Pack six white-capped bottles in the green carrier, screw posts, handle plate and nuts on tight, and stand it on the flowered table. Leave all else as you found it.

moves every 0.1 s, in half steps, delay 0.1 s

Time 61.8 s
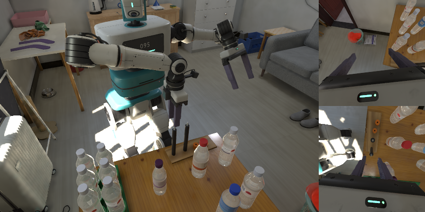C538 R512644403500600500533500406045e442556384 L597625447538582457425500434128e591602542

hold
hold
hold
hold
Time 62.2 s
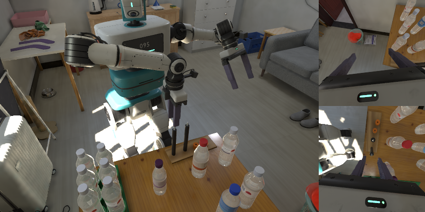C538 R511644403500600499533500406045e441556385 L596625447538582456425500434128e591602541

hold
R501514498
R503528499
R503532499
R501530498
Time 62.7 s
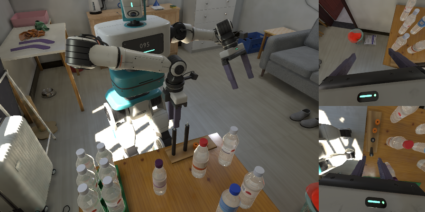C538 R511647403500600500533500406045e442558384 L596625447538582456425500434128e591602541

R500518500
hold
hold
R504518505
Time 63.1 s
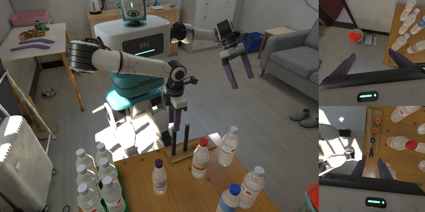C538 R511651403500600500533500405045e443560384 L596625447538582456425500434128e591602541

R507536508
R505544507502498501500
R503542504
R500536500
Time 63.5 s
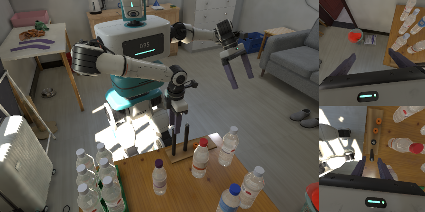C538 R512659404500600500534500406045e446565383 L596625447538582456425500434128e591602541

R500526500
R500514500
hold
hold
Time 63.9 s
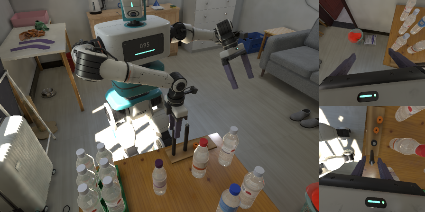C538 R512663404500600500534500406045e447566383 L596625447538582456425500434128e591602541

hold
R500500500500500500460
R500500500500500500460
R500500500500500500460
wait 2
R500500500500500500472
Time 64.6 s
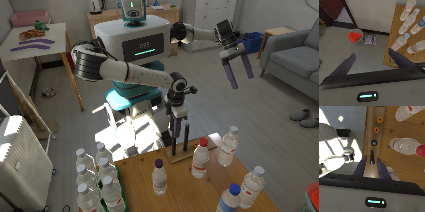C538 R512663404500600500534500406028e447567383 L596625447538582456425500434128e591602541

hold
hold
R500496500
R496476498
R490454497500498500500
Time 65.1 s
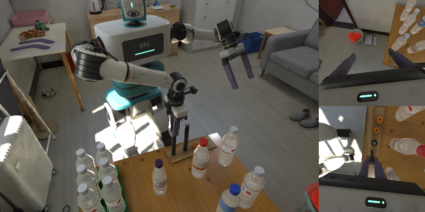C538 R512663404500600500534500406019e446565383 L596625447538582456425500434128e591602541

R470444493500486500500
R445448489500470500500e436468489
R421466483500452500500e415478485
R405486479502440501500e403494483
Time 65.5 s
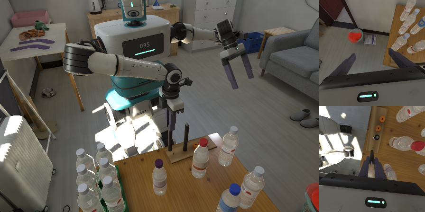C538 R505652403500600500544500410019e437560382 L596625447538582456425500434128e591602541

R398496478502432501500
R398500478499426502500
R398502480499420502500
R398500480499416502500
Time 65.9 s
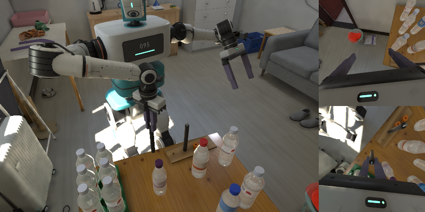C538 R484650398501600500582499443019e414561378 L596625447538582456425500434128e591602541

R398500478499416502500e387520517
R398500478499416502500e390522528
R398500478499416502500e387530538
R398502478499418502500e391538549
